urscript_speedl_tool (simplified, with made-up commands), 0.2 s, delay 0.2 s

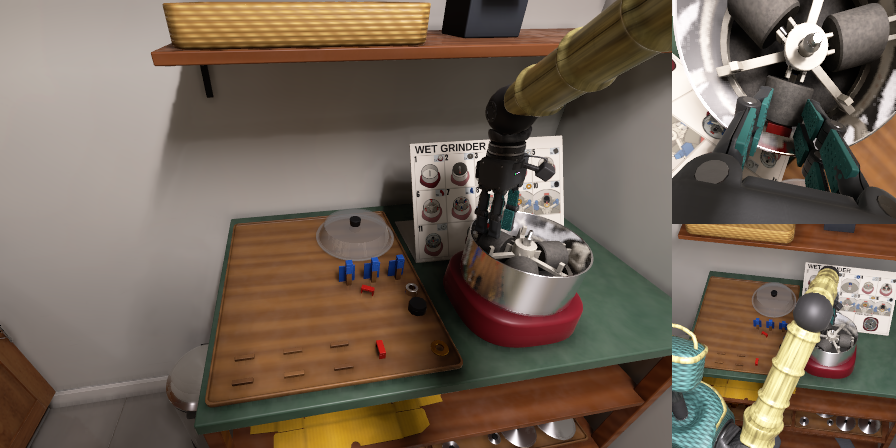R 336 392 580, 8 99 -11, -81 0 -58, 36. Base. Head 8 34. Camera 565, 0 56 83, 100 0 0

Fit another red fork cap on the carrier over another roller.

speedl(in_tool([0.018, 0.071, -0.097, 0.02, 0.00, -0.15]), a=5)
rq_move(173)
set_base([0.000, 0.000, 0.00])
set_head([0.00, 0.00])
